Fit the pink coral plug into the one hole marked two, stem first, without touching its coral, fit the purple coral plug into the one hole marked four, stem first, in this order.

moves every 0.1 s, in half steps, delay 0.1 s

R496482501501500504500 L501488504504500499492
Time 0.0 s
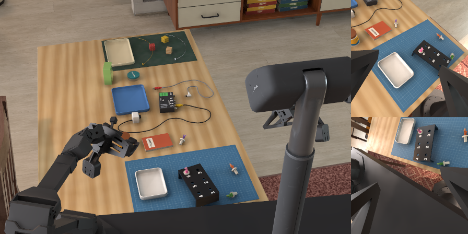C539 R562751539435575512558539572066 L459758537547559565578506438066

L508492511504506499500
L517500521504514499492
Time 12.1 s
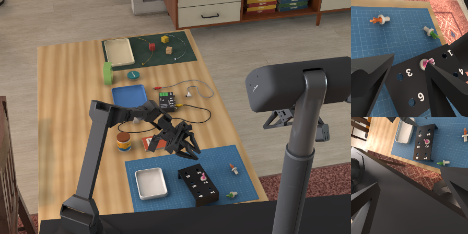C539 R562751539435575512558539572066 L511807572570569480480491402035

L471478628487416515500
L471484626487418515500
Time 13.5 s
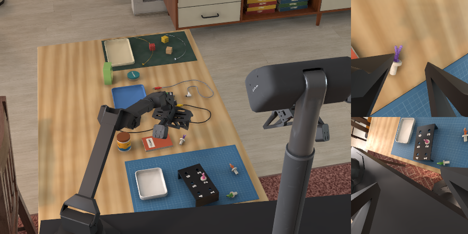C539 R562751539435575512558539572066 L500817618539588528585477452035

hold
L502488510
L496506509506498499500
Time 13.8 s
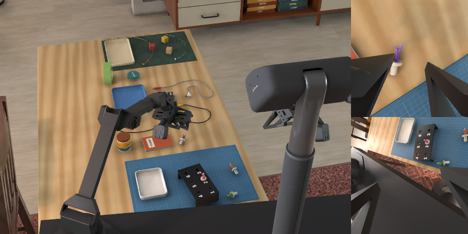C539 R562751539435575512558539572066 L500817618539588528585477452035

L493528507508498498500
L491546506506496499500
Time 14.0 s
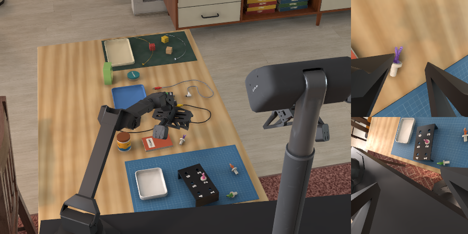C539 R562751539435575512558539572066 L500817618539588528585477452035

L494542511508496498500
L497530517
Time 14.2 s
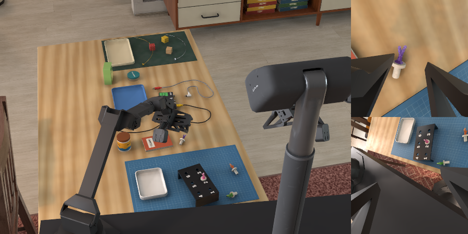C539 R562751539435575512558539572066 L500822618539587529585478452035

L498514519508498498500
L497502517
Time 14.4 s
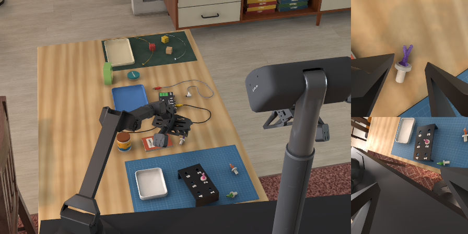C539 R562751539435575512558539572066 L499826618539587531586478453035

L500488518507500496500
hold
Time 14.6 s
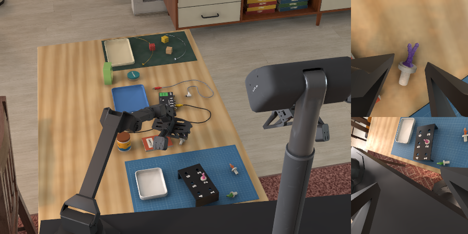C539 R562751539435575512558539572066 L499829618538587531586479453035

hold
hold
